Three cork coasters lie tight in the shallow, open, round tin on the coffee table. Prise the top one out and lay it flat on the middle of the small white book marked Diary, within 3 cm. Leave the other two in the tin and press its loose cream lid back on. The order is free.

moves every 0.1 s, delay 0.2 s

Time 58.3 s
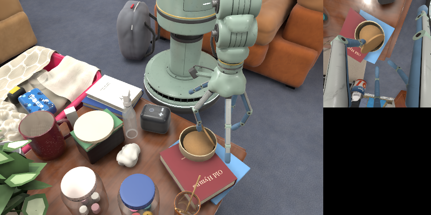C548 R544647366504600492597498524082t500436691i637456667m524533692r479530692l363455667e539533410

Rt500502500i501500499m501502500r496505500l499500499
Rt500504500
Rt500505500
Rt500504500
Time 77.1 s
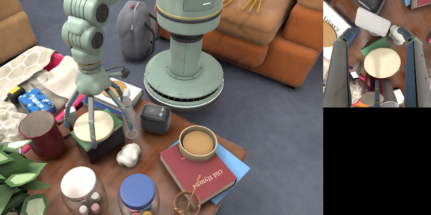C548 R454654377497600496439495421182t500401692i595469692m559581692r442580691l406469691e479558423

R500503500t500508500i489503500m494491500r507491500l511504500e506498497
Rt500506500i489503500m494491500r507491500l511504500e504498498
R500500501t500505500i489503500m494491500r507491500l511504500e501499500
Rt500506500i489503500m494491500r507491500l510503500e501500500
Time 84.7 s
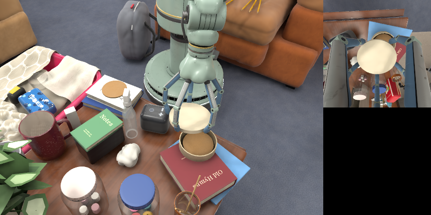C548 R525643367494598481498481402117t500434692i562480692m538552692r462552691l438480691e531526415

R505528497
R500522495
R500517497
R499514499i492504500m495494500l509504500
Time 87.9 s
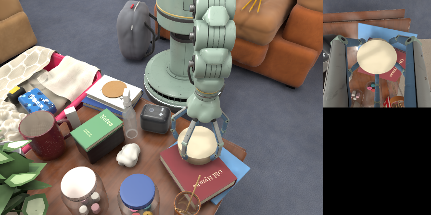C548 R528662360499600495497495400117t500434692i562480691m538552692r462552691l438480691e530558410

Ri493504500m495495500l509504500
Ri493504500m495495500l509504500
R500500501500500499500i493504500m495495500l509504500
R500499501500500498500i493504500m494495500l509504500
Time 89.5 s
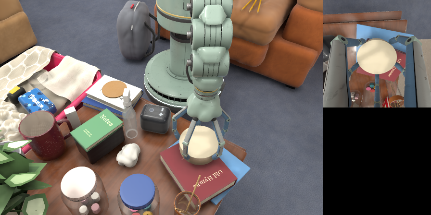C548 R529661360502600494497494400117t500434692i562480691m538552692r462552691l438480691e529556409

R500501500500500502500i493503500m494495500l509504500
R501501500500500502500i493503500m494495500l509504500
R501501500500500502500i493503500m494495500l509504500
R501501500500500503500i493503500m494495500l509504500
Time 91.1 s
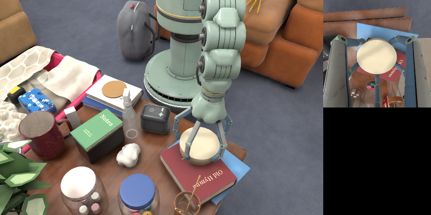C548 R530663360494600494497494400117t500434692i562480691m538552692r462552691l438480691e534559410

Rt500503500i494502500m496496500r504494500l507503500
Rt500501500i498501500m499499500r501498500l502501500
Rt500499500i501500500m500501500r500501500l499500500
Rt500499500i501500500m501501500r499501500l499500500
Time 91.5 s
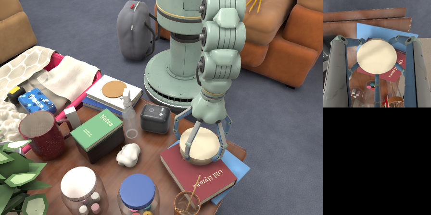C548 R530663360494600494497494400117t500434692i562480691m538552692r462552691l438480691e534559410

Rt500498500i502499500m501502500r499502500l498499500
Rt500497500i503499500m502502500r499502500l498499500
Rt500496500i504499500m503504500r497504500l496499500
hold
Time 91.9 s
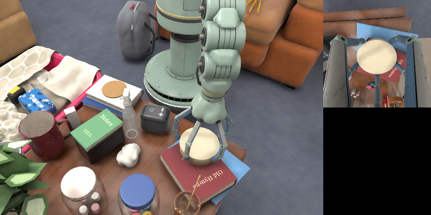C548 R530663360494600494497494400121t500432692i564479691m539554692r461554691l436479691e534559410

hold
hold
hold
hold
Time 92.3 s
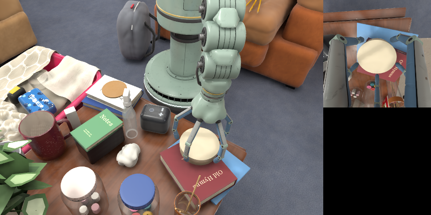C548 R530663360494600494497494400129t500429692i567478691m541557692r458557691l433478691e534559410

hold
hold
hold
hold
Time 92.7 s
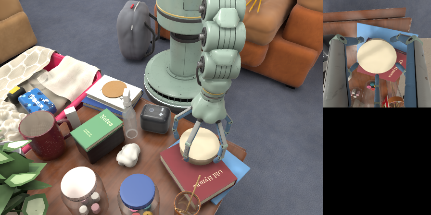C548 R530663360494600494497494400129t500429692i567478691m541557692r458557691l433478691e534559410

hold
R500497500
R500494500
R500491500
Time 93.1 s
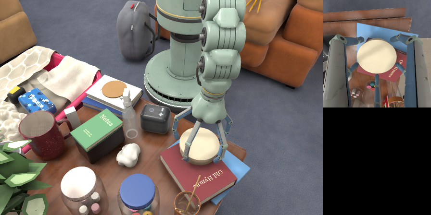C548 R530663360494600494497494400129t500429692i567478691m541557692r458557691l433478691e534558410

R500490500
R500490499
R500493500
hold
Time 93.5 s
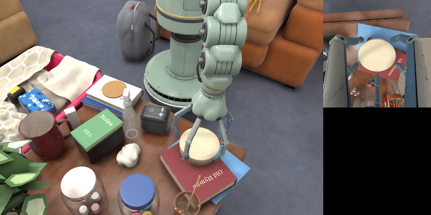C548 R530659360494600494497494400129t500429692i567478691m541557692r458557691l433478691e534552409

hold
R500500500
hold
Rt500506500i497501500m498498500r502498500l503501500
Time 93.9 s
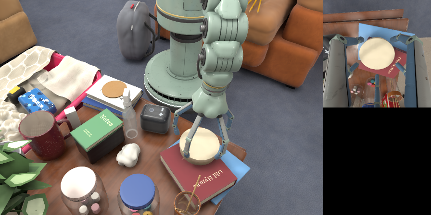C548 R530658360494600494497494400129t500429692i567478691m541557692r458557691l433478691e534552409

R500500500501500499500t500512500i492503500m495493500r505493500l508503500
R500500500502500498500t500513500i488504500m493490500r507490500l511504500
R499501500t500507500i488504500m493490500r507490500l512504500
R500501501501499498500t500503500i490503500m494492500r506491500l510503500
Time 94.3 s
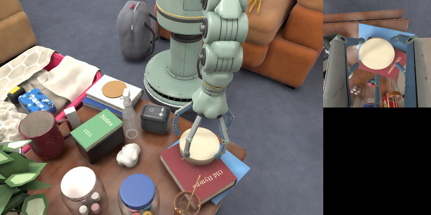C548 R530658360495600495497495400116t500438692i562480691m538552691r462553691l438480691e533553409

R500500501501499498500t500502500i495502500m497496500r503496500l505502500
R499500501502500498500t500505500i497501500m498497500r502497500l503501500
R499500500502500498500t500501499i492503499m495493499r505493499l508503499
R499500500501500498500t500514498i476508496m485479496r515479496l524508496
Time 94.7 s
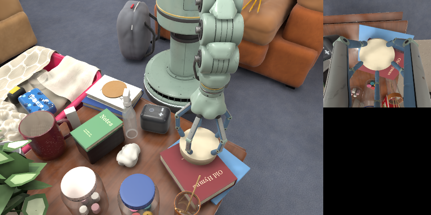C548 R530658360498600497498497400097t500444692i551483691m532543692r468543691l449483691e531556409

R500501500t500504500i496501500m498497500r502497500l504501500e498502499
R500501500t500499500i509497501m506508501r494508501l491497501e501501499
Rt500494501i515495502e502502499
R499501500
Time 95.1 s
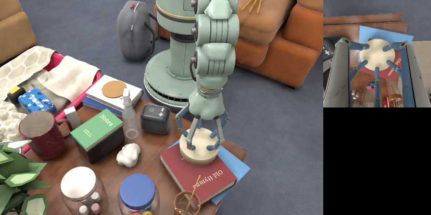C548 R530658360500600498498498400074t500452691i538488690m524533690r476533690l461487690e530559409

R500502500
R501502500
hold
hold
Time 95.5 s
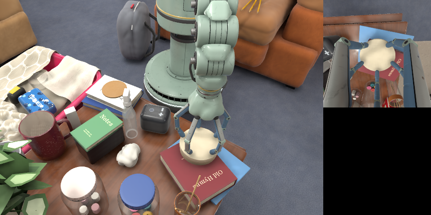C548 R530659360500600498498498400092t500448691i549484691m531542691r469542691l451484691e531559409

hold
hold
hold
hold
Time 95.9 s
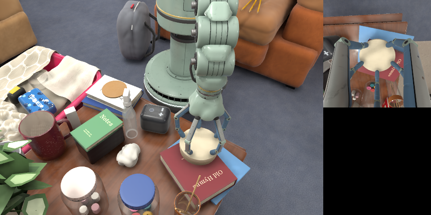C548 R530659360500600498498498400092t500448691i550484691m531542691r469542691l451484691e531559409

hold
R500502499
R500505500499500500500
R500507500
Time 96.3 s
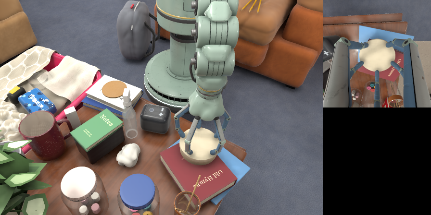C548 R530659360500600498498498400092t500448691i550484691m531542691r469542691l451484691e531560410

R500507500498500500500
R500509500
R500510500i500500501l500500501
hold
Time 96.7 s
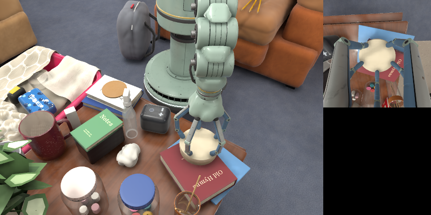C548 R530660360500600497498497400092t500448691i550484691m531542691r469542691l450484691e531559409

R500511500
R500512500t500500501
hold
hold
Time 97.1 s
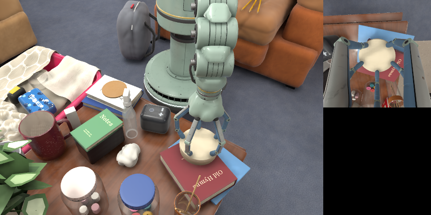C548 R530660360500600497498497400092t500448691i550484691m531542691r469542691l450484691e531561410

R500513500
Rl500500501
Rl500500502
R500514502
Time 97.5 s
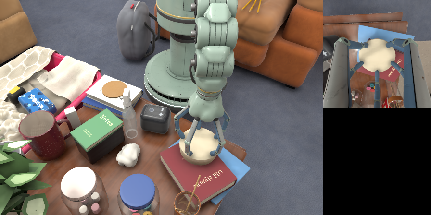C548 R530660360500600497498497400093t500447691i550484691m531542691r469542691l450484691e531562410

R500515502i500500501
R500515501t500502501
hold
hold
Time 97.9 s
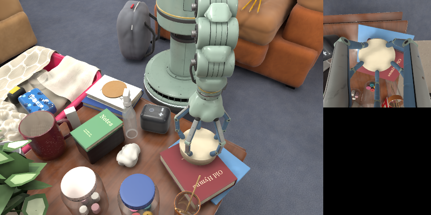C548 R530660360500600497498497400093t500447691i550484691m531542691r469542691l450484692e531562410

hold
R500516503498500500500t500503500
Rl499500500
R500516503497500499500i499500501
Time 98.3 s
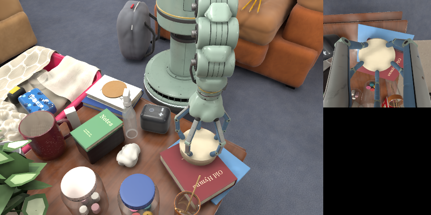C548 R530660359500600497498497400093t500447692i550484691m531542691r469542691l451484692e531562410

R500516503
R500517503497500500500
hold
R500518503
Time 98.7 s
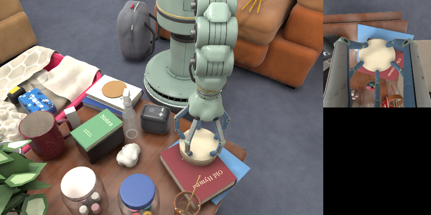C548 R530660360500600496498496400092t500448691i549484691m531542691r469542691l451484691e531558409

hold
Ri500500501
hold
Rt500503502
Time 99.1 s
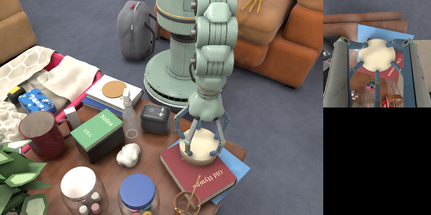C548 R530660360500600496498496400092t500448691i549484691m531542691r469542691l451484691e531558409

hold
R500519503
hold
Rt500501501
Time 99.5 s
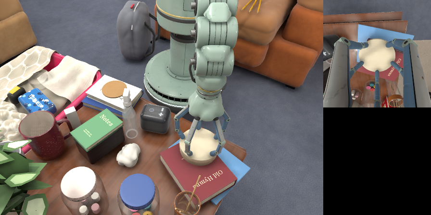C548 R530660360500600496498496400092t500449691i549484692m531542691r469542691l451484691e531559409

Ri501500501l498500501
hold
hold
Rt500500501
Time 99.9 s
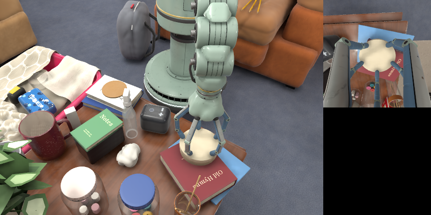C548 R530660360500600497498497400091t500449691i549484691m531542691r469542691l451484691e531559409

hold
hold
Rt500499502
hold
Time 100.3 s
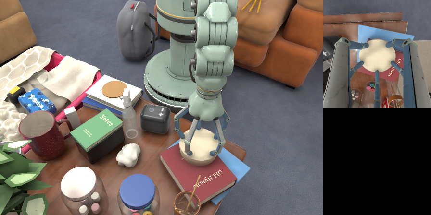C548 R530660360500600496498496400091t500449691i549484691m531542691r469542691l451484691e531559409

hold
R500518501
R500513500496500500500
R500508498495500500500t500498501
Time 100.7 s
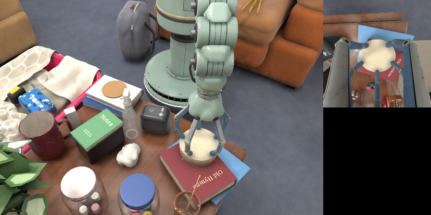C548 R530660360500600497498497400091t500449692i549484692m531542691r469542691l451484691e531559409

R500506491493500500500i502499500
R500504484490501500500
R499503479489501501500i501500500
R500503478489500501500t500507500i499500499l501500499
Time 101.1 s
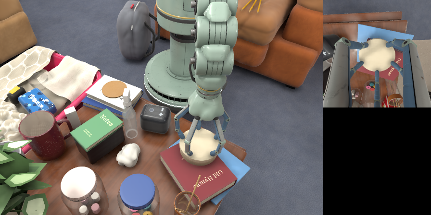C548 R530659358500600493498493400096t500441692i551484692m531542691r469542691l449483692e531556409

R500504480490500500500t500508500
R499504484491500500500t500508500
R499505490t500507501
Rt500505501
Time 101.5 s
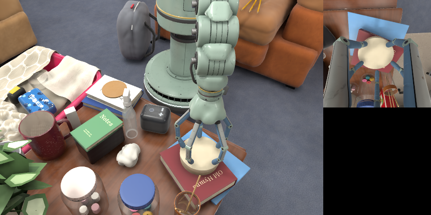C548 R529658349500599483497483401094t500446691i550484691m531542691r469542691l450484691e531556409

hold
R500506498497500500500
R500505498t500505500i497501500m498498500r502498500l503501500
R500502499t500506500i495502500m497496500r503496500l505502500
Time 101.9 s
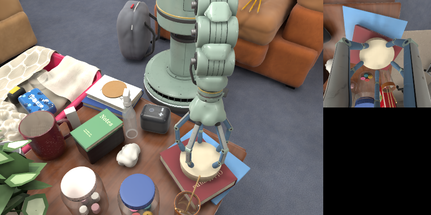C548 R529658348499598481497481402091t500450692i550484691m531542691r469542691l450484691e531556409

R500499499t500505500
R500496500t500504500i496501500m497496500r503496500l505502500
R500493500t500505500i496501500m497496500r503496500l505502500
R500494500t500505500i496501500m497496500l505502500
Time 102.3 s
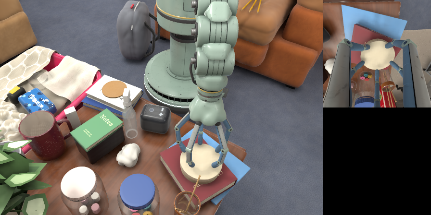C548 R529657347499598479497479402081t500456692i545485691m528539691r472539691l455485691e531553409

R500496499t500505500i496501500m497496500r503496500l505502500
R500498499499500500500t500505500i496501500m497496500r503496500l505502500
Rt500505500i496501500m497496500l505502500
R500501500498500500500t500505500i496501500m497496500r503496500l505502500
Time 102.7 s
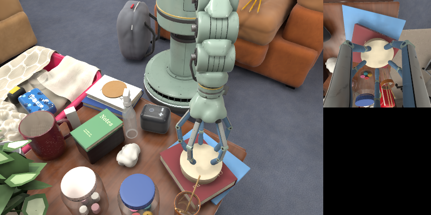C548 R529655347499598478497478402069t500462692i541487691m525534691r475534691l461487692e531550409

R500502501t500505500i496501500m497496500l505502500
R500501501499500500500t500505500i496501500m497496500r503496500l505502500
R500501500498500500500t500505500i496501500m497496500r503497500l505502500
R500502500t500505500i496501500m497496500r503497500l505502500
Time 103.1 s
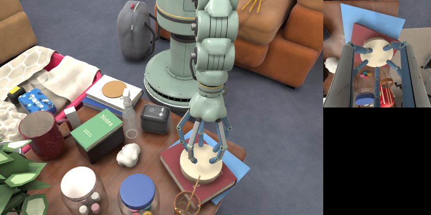C548 R529655347499597476497476403056t500469691i536488691m521529691r478530691l467489692e531549409

R500501500499500500500t500505500i496501500m497496500r502497500l505502500
R500501500498500500500t500505500i496501500m497496500r502497500l505502500
R500501500t500505500i496501500m497496500r502497500l505502500
R500502500499499500500t500505500i496501500m497496500r502497500l505502500
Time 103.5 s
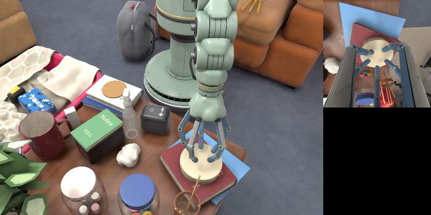C548 R529656347499597474497474403044t500476691i531490691m517524691r481526691l474491691e531547409

R500501500499499500500t500505500i496501500m497496500r502497500l505502500
R500501500498500500500t500505500i496501500m497496500r502497500l505502500
R500501500t500505500i496501500m497496500r502497500l505502500
R500501499498500500500t500505500i496501500m497496500r502497500l505502500
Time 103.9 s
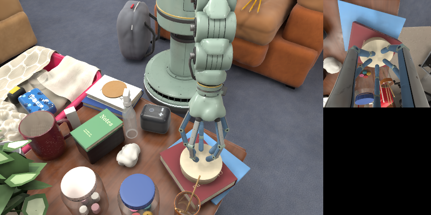C548 R529656347500596472498472404032t500483691i526492691m514519691r484522691l480494691e531547410

R500502499t500505500i496501500m497496500r502497500l505502500
R500503501499500500500t500505500i496501500m497496500r502497500l505502500
R500503501498500500500t500505500i496501500m497496500r502497500l505502500
Rt500505500i496501500m497496500r502497500l505502500
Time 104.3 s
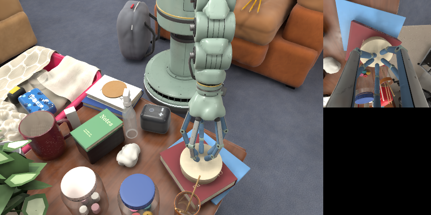C548 R529657346499595470498470405021t500490691i521493691m510514691r487518691l487496692e531547410

R499502500498500500500t500505500i496501500m497496500r502497500l505502500
R499502499t500505499i496501500m497496500r502497500l506502499
R500502500499500500500t500504499i496501500m497496500r502497500l507502499
R500503500499500500500i496501500m497496500r502497500l507502499
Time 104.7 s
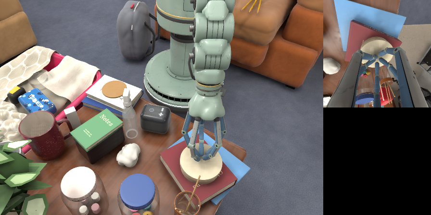C548 R529658347499594467498467406010t500495692i516495691m506509691r489515691l491497692e530547410

R500502500498500500500i496501500m497496500r502497500
R500502500i496501500m497496500r502497500
Ri496501501r502497501
Rt500502499i495501500r502497500l506502498
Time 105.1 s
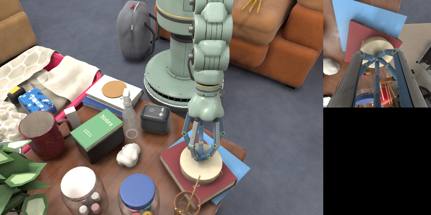C548 R529658346499594465498465406004t500495692i512496691m504505692r492511691l492497694e530547411

Ri494502500r503496500
R500500499i493502499r503495500l505502498
R500503496t500503499i492503499
R500506493r504494499
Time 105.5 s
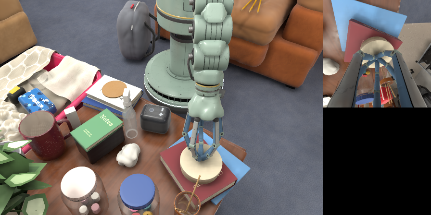C548 R529659346499594465498465406002t500494692i510497693m503504693r494509692l492497694e530547411

R500507494t500504498i492503497m496495497r504495497l508503497
R500509498t500506497i490503496m494492496r506492496l511503496
R500510501i490503496
R500511502r505493496
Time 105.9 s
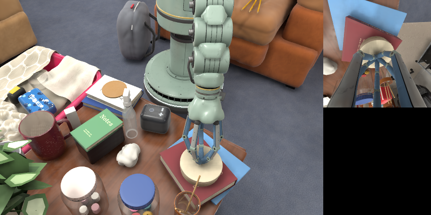C548 R529659344499594465498465407001t500495692i509497693m503504692r495507693l492497693e530550410

R500512502l510503496
hold
R501512503m495493496
R500513503l509503497
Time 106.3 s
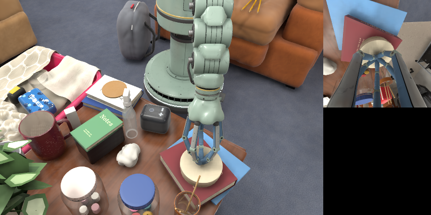C548 R529659343499593464498464407000t500495692i509497692m503504692r495507692l492497692e530551410

hold
Rt500505497i490503497
Rt500519490i471509486m484477485r516478486l528509486
Rt500533480i453515470m473462469r528462471l546515470
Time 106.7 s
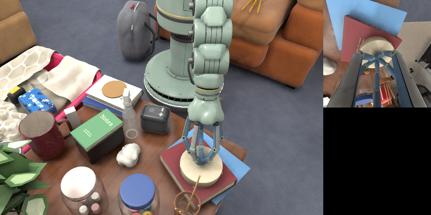C548 R529659343499593464498464407000t500495692i509497692m503504692r495507692l492497692e530551410

R500513503t500540474i445518460m467455459r533455461l555518460
Ri446517461
Rt500539476i447517462
hold
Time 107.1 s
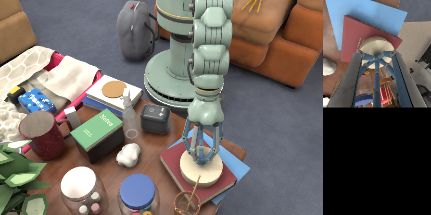C548 R529660343499593464498464407000t500497690i506498690m502503691r496505690l494498690e530551410

hold
R501503503t500531480i455515469m472462467r527463469l546515468
R501493503t500499495i489504491m494492490r506491490l511504491
R501481503t500467502i532489502m522530501r480528501l467489502
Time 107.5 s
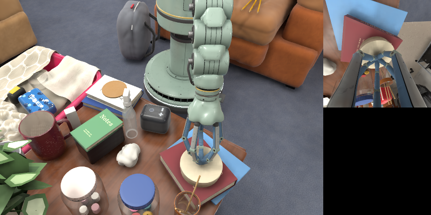C548 R529660343499593464498464407000t500497690i506498690m502503691r496505690l494498690e530551410

R501471504499500500500t500447502i548484502m530541502r470541502l451484502
R502469510497500500500m530541504
R504470518496500500500m515520500
R506471525495500500500l494498499
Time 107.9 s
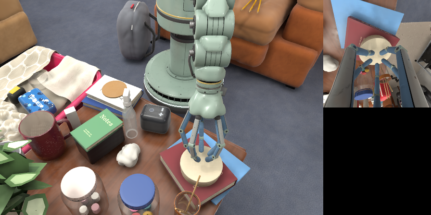C548 R529652346499593464498464407077t500454692i543486693m525535692r474536692l457486693e531538411

R506471528494500500500i501500499l499500499
R506471529493500500500
R506472527493500500500m500499500
R505478521495500500500t500500501r500499500
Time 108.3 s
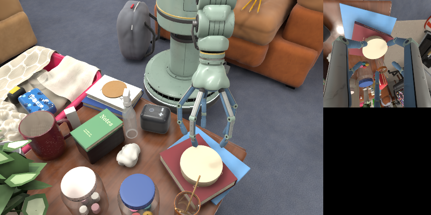C548 R532638355499589455498455411102t500443691i554482692m534547692r466546692l445482692e533521419

R504485515497500500500
R502492507i499500500l501500500
Rt500501500
R500501500
